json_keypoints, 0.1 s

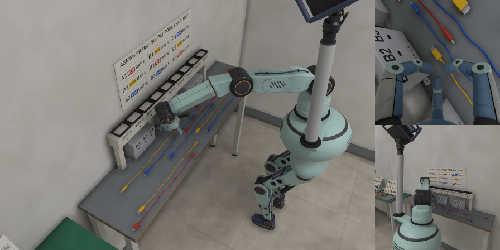R 536 347 51, 16 -50 -85, -23 82 -53, 21, tips 0 -18 133, 16 10 132, -16 9 132. Base. Camera -124 1318 1178, 37 -62 -69, -86 -51 0
{"arm": {"points": [516.4, 407.4, 152.9, 540.2, 330.3, 61.8, 530.9, 363.5, 40.3], "thumb": [0.0, -18.1, 132.7], "index": [16.2, 9.5, 132.5], "middle": [-15.8, 9.0, 132.4]}, "base": [0.0, 0.0, 0.000]}

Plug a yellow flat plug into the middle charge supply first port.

{"arm": {"points": [522.3, 390.9, 128.9, 545.3, 313.5, 37.8, 536.2, 346.9, 16.3], "thumb": [0.0, -18.0, 132.7], "index": [16.2, 9.4, 133.1], "middle": [-16.2, 9.0, 133.1]}, "base": [0.0, 0.2, 0.000]}
